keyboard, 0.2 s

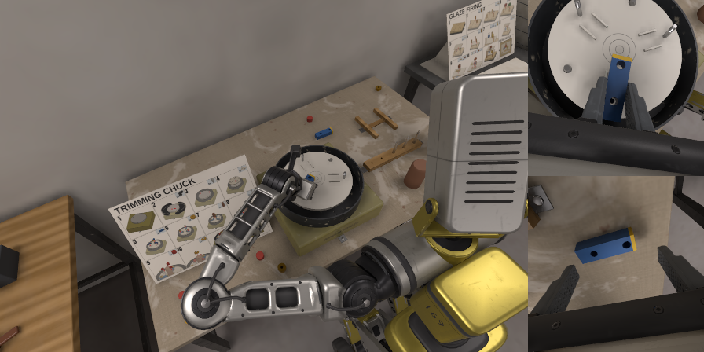R 620 846 730, 13 97 -22, 89 -1 45, 99. L 40 691 463, 33 81 49, 83 0 -56, 23. Base. Camera 895, -10 80 59, 99 12 0

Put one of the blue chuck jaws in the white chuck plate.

L> d1 f3 w1 q1 x23
